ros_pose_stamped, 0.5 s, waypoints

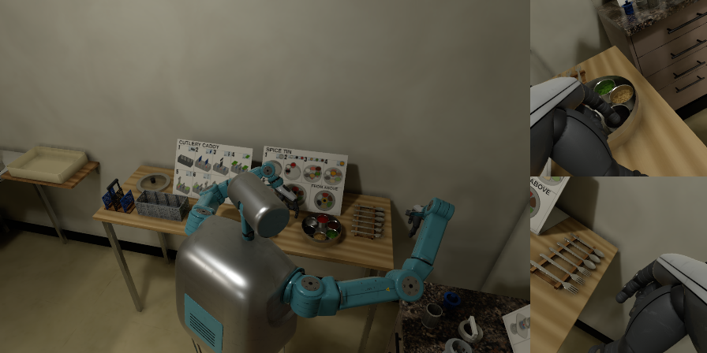R 635 -339 224, -7 16 -98, 92 40 0, 39, tips 15 9 124, 15 84 126, 6 44 74. L 487 147 117, -30 -13 -95, -46 89 2, 47, tips 15 -4 125, 15 -89 125, 6 -44 74. Base. Camera -471 -571 1194, 61 54 -59, 65 -76 -2
right_pose: {position: {x: 0.6353, y: -0.3393, z: 0.2237}, orientation: {x: -0.545, y: -0.834, z: -0.048, w: 0.074}}
right_gripper: {position: 0.0394}
right_thumb: {thumb_x: 0.0151, thumb_y: 0.0094, thumb_z: 0.1245}
right_index: {index_x: 0.0149, index_y: 0.0841, index_z: 0.1257}
right_middle: {middle_x: 0.0062, middle_y: 0.0435, middle_z: 0.0739}
left_pose: {position: {x: 0.4874, y: 0.1474, z: 0.1165}, orientation: {x: 0.235, y: -0.958, z: 0.030, w: 0.163}}
left_gripper: {position: 0.0473}
left_thumb: {thumb_x: 0.0150, thumb_y: -0.0041, thumb_z: 0.1248}
left_index: {index_x: 0.0153, index_y: -0.0891, index_z: 0.1254}
left_middle: {middle_x: 0.0064, middle_y: -0.0437, middle_z: 0.0740}
base: {forward: 0.0000, left: 0.0000, turn_left: 0.000}

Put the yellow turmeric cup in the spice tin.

right_pose: {position: {x: 0.6350, y: -0.3405, z: 0.2234}, orientation: {x: -0.546, y: -0.833, z: -0.048, w: 0.074}}
right_gripper: {position: 0.0397}
right_thumb: {thumb_x: 0.0150, thumb_y: 0.0089, thumb_z: 0.1244}
right_index: {index_x: 0.0149, index_y: 0.0847, index_z: 0.1256}
right_middle: {middle_x: 0.0063, middle_y: 0.0437, middle_z: 0.0736}
left_pose: {position: {x: 0.4871, y: 0.1466, z: 0.1167}, orientation: {x: 0.235, y: -0.958, z: 0.030, w: 0.163}}
left_gripper: {position: 0.0475}
left_thumb: {thumb_x: 0.0150, thumb_y: -0.0040, thumb_z: 0.1248}
left_index: {index_x: 0.0153, index_y: -0.0893, index_z: 0.1254}
left_middle: {middle_x: 0.0064, middle_y: -0.0437, middle_z: 0.0732}
base: {forward: -0.0044, left: 0.0903, turn_left: 0.095}
